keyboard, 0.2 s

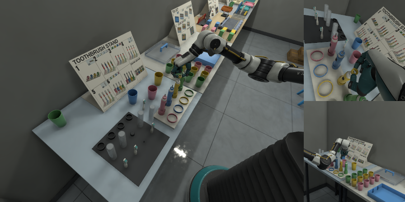R 187 484 591, 3 98 -18, -99 0 -16, 7, tips 17 31 106, 18 61 108, 6 44 67, -10 42 60, -21 40 54. Base. Camera 643, 6 76 65, 100 -8 0

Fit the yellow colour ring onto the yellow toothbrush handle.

> f6 s1 x2
